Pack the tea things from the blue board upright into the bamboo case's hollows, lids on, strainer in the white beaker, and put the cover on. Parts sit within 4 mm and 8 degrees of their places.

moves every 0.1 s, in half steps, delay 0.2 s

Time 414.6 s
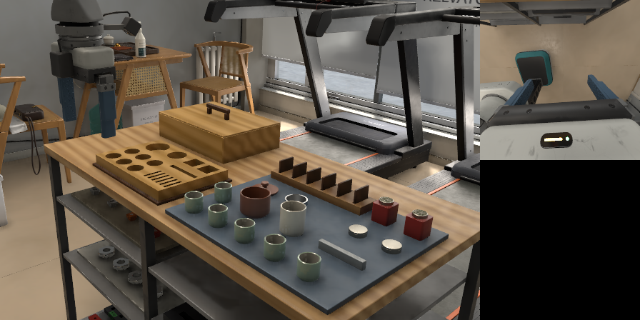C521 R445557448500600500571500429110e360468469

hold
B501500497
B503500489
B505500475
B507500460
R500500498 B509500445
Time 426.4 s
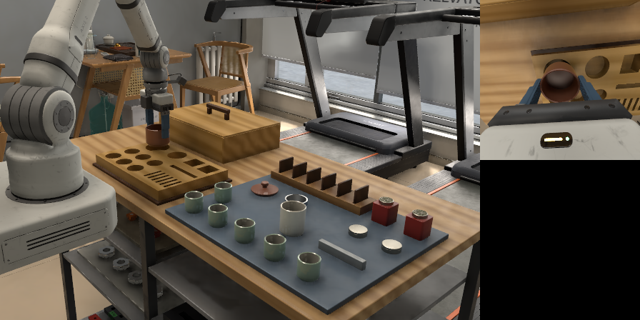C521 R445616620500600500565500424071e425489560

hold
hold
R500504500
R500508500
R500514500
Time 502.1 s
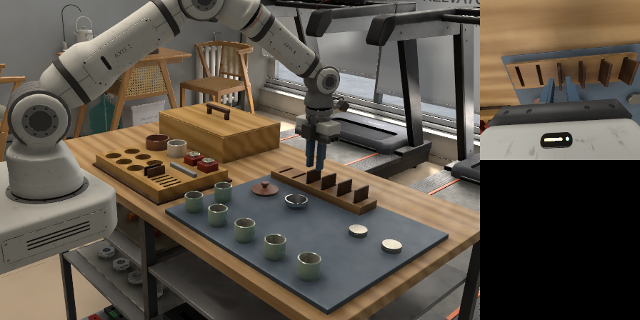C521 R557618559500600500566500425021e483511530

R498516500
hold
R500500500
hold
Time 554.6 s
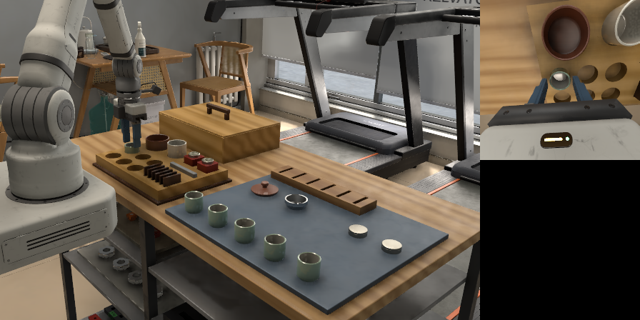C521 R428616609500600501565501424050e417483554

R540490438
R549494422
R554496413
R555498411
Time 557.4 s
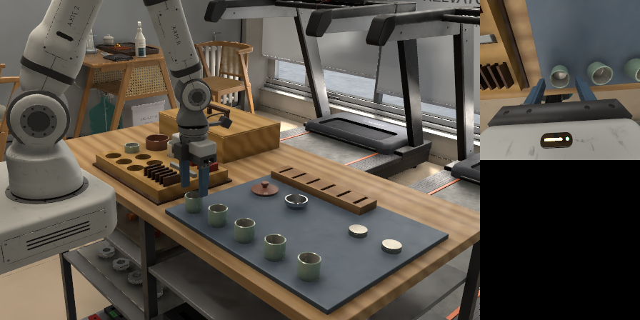C521 R481620525500600500565500424060e447476513

R500526498
R500516498
hold
hold
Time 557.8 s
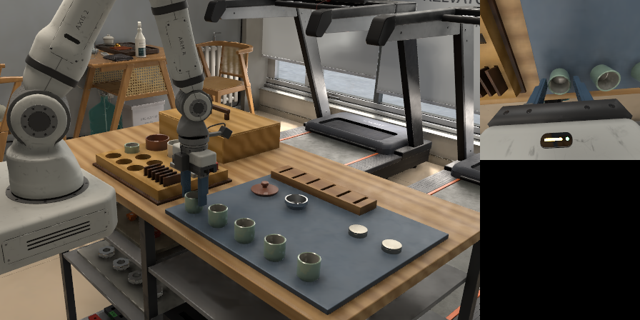C521 R481626524500600500565500424052e453479515

hold
R500500500500500500487
hold
hold
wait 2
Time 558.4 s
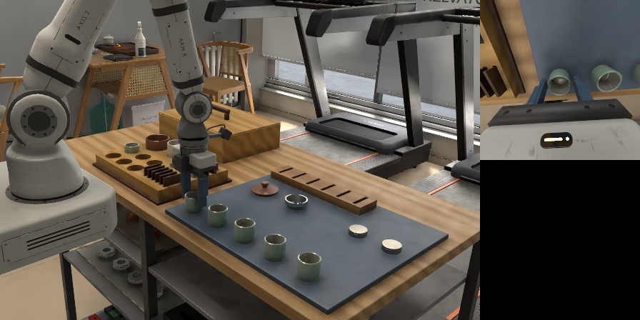C521 R481626524500600500565500424044e453479515

hold
R500498500500500500495
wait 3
R498484500
R497464505
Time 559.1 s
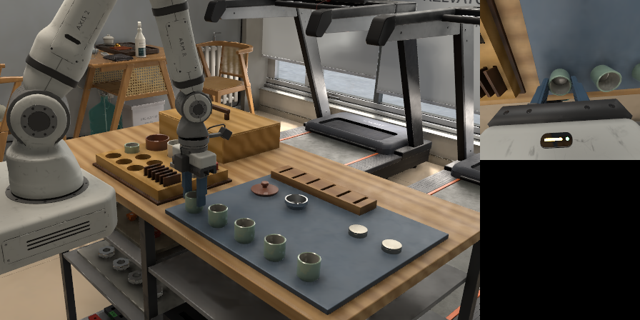C521 R481626524500600500565500424043e453479515

R491448516
R483440531
R469444554
R456454573
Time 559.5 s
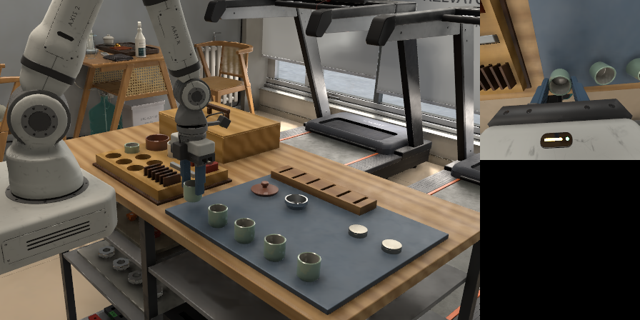C521 R478614529500600500565499424043e442473513

R450470586
R447480591
R445490591502500502500
R445496593
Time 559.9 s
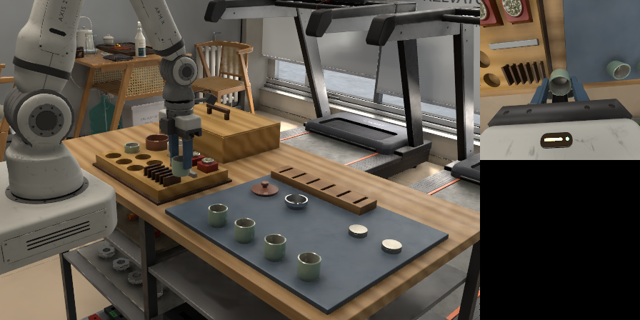C521 R469608545501600499565499424043e430470516

R445500593
R445500593
R445502593
R445504593
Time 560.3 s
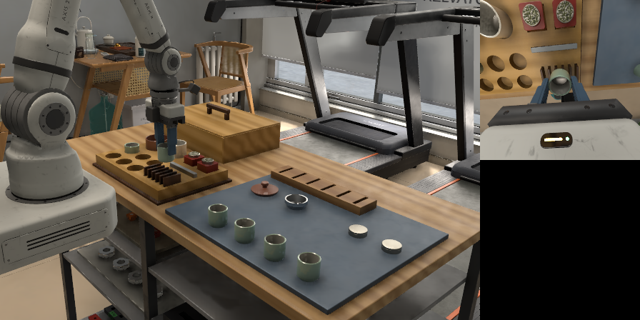C521 R456607568500600500565499424043e426471525

R445508593
R447514593
R449524588
R453532579
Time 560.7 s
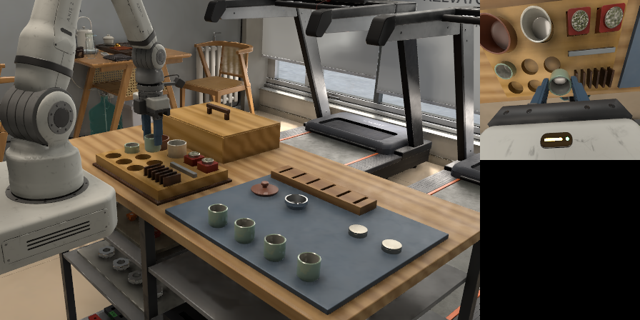C521 R446609585500600500565500424043e423475536

R467538557
R481540532
R492528514
R499512504
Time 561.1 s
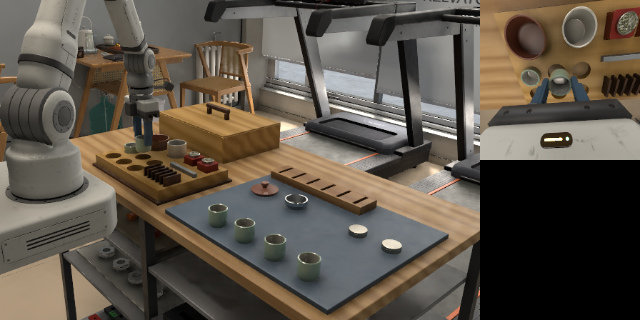C521 R438617598500600500565500424043e422481548

hold
hold
hold
R500504500
R500508500
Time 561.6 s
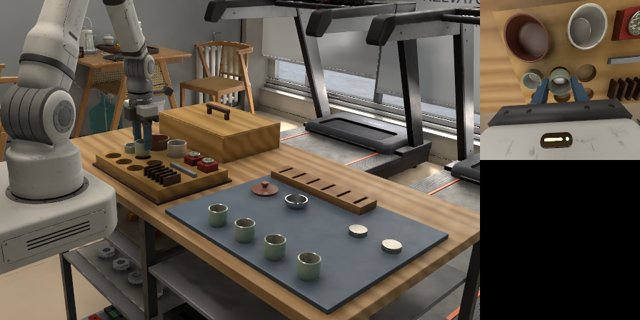C521 R438618598500600500565500424043e422482550

R500514500
R500518498
R500522498
R500522500
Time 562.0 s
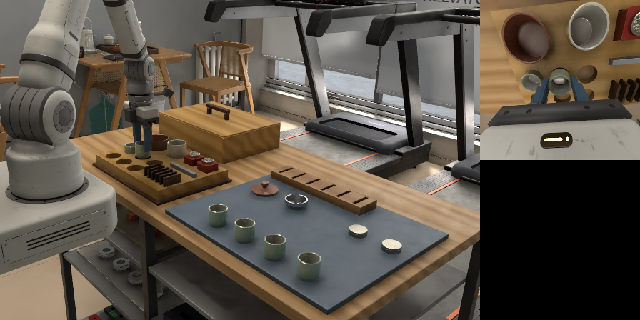C521 R438621598500600500565500424043e423483552

R500516500
R500510500
hold
hold
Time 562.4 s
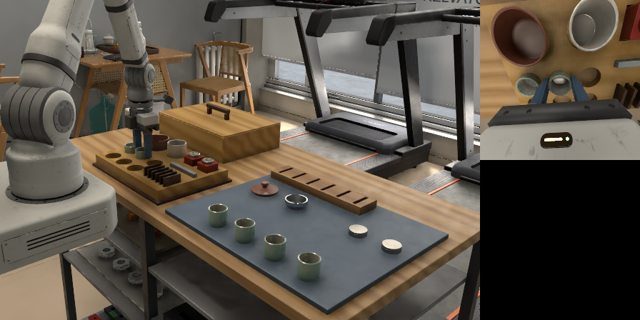C521 R438624598500600500565500424043e424485555

hold
R500500500500500500510
R500500500500500500507
hold
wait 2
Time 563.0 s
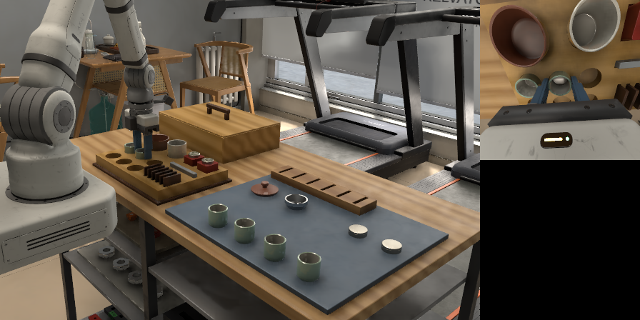C521 R438625598500600500565500424050e424485555

hold
hold
hold
hold
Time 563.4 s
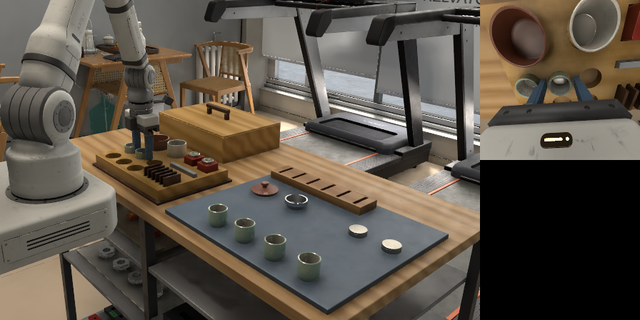C521 R438625598500600500565500424050e424485555

hold
R500482500
R500464500
R500452498
R503452493
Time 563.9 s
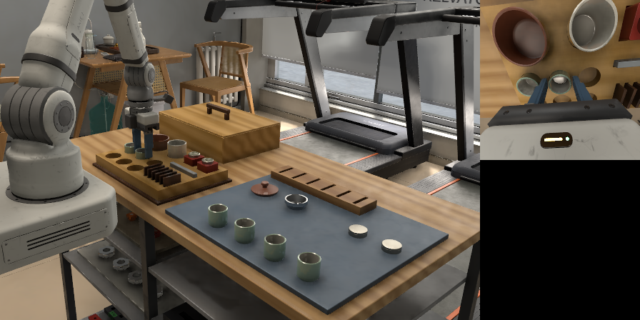C521 R438621598500600500565500424050e423483552

R518466474
R532482450500500500510
R546492427
R554494415
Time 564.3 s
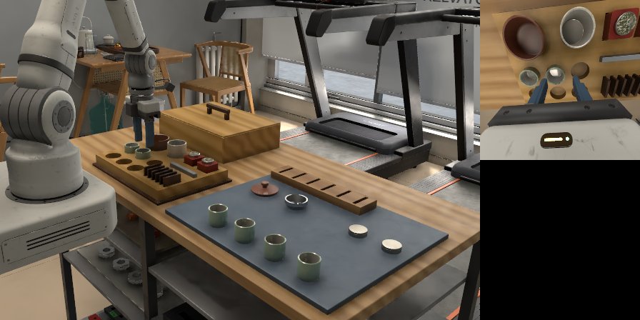C521 R442614592500600500565501424050e423478543

R559496408
R558498406
R558498406
R560500406
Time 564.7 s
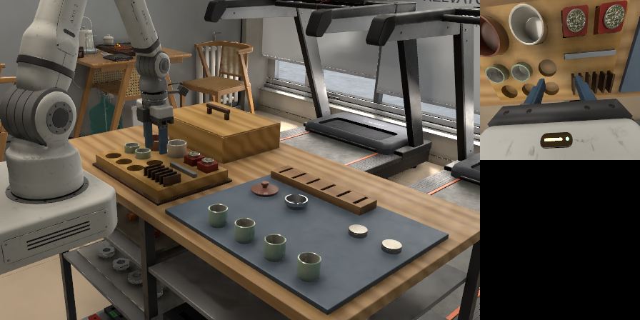C521 R455613571499600501565501424060e428474533

R560500406
R561500408
R561500408
R560500406
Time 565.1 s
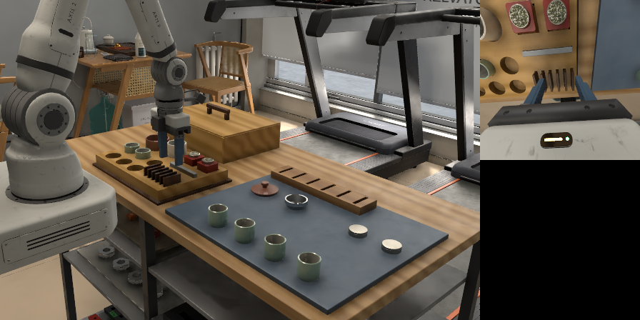C521 R467613553500600501565501424060e434473523

R560500406
R560500406
R561502408
R561504408
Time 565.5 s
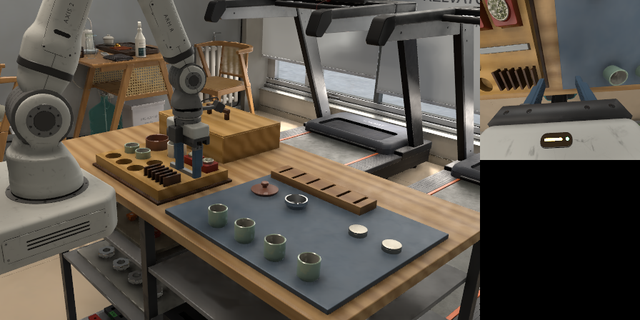C521 R479613533500600501565501424060e439473514

R559510408
R556514415
R545520433
R531522456
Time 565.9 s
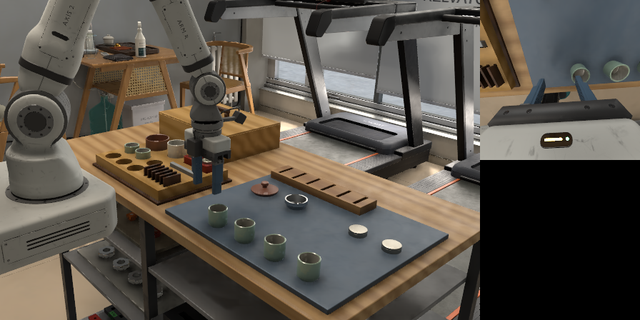C521 R492615513500600501565501424060e447475505

R515518479
hold
hold
R500500500
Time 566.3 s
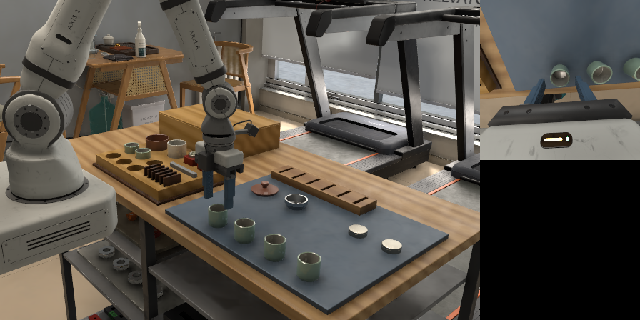C521 R496618507500600500565500424060e453477503

hold
hold
R500508500
R500518500500500500492
R500528500
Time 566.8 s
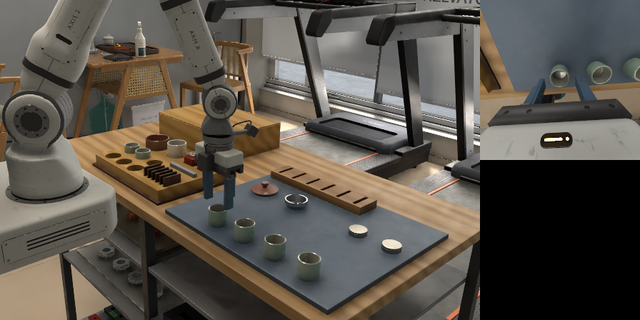C521 R496618507500600500565500424060e453478503

R500532500
R500526500
R500516500
hold
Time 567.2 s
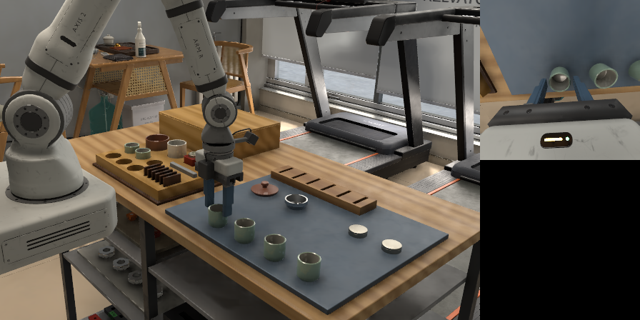C521 R496625507500600500565500424052e459481504

hold
hold
R500500500500500500487
hold
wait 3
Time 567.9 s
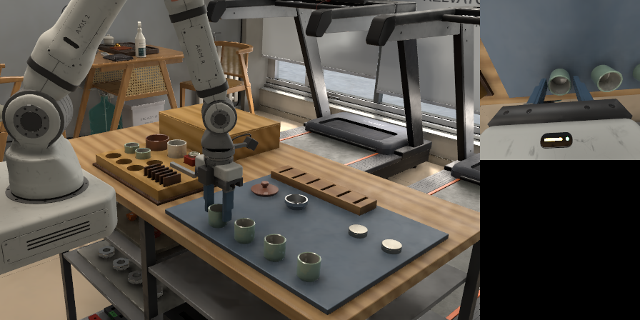C521 R496626507500600500565500424052e460481504

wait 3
R500500500500500500495
hold
hold
R500480502
R499460504
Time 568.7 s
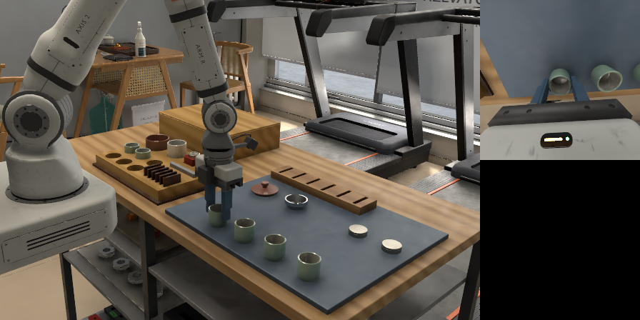C521 R496626507500600500565500424043e460481504

R487444519
R476438539
R463442564
R449456580
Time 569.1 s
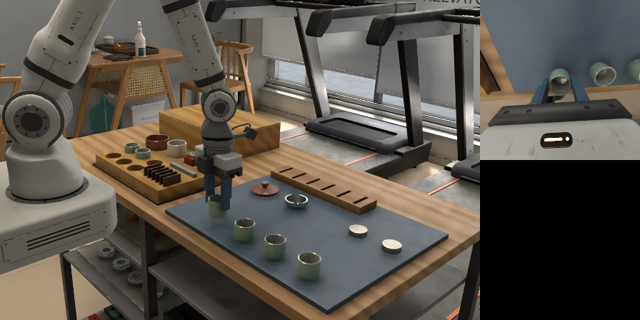C521 R494617510500600500565500424043e448475505

R443472591
R444484595
R442494596
R440498596
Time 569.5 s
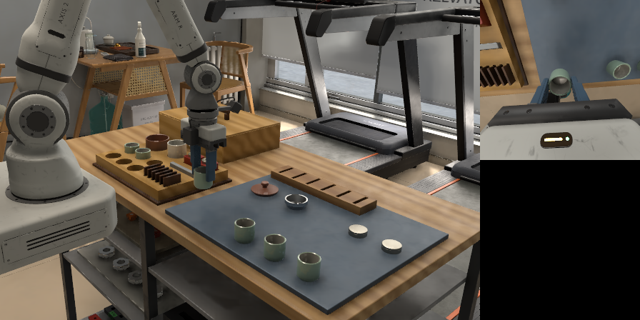C521 R483608528500600500565499424043e436471511

R440500596
R442500598
R442502598
R440504598
